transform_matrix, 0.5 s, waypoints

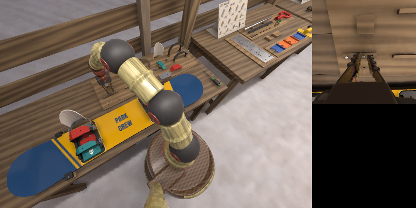R 698 111 46, 1 0 -100, -8 -100 0, 22. Base. Camera 32 155 867, 38 -28 -88, -59 -81 0
matrix: 0.997 -0.077 0.006 0.698 -0.077 -0.997 0.001 0.111 0.006 -0.002 -1.000 0.046; gripper: 0.022
base: 0.000 0.000 0.000

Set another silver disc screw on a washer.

matrix: 0.997 -0.077 0.007 0.698 -0.077 -0.997 0.001 0.110 0.006 -0.002 -1.000 0.034
